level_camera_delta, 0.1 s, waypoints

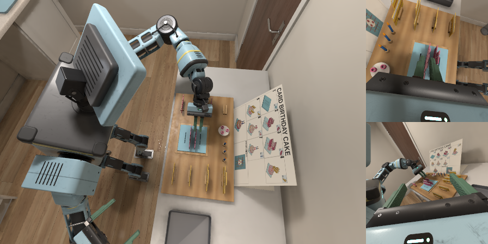R -198 599 -49, 73 7 68, 66 22 -72, 110. L 50 773 314, -8 75 -66, -99 0 12, 13. Base. Camera 898, -2 91 41, 100 3 0

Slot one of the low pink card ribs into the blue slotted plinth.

R500500501500500500500 L513498525500500500506 B500501500
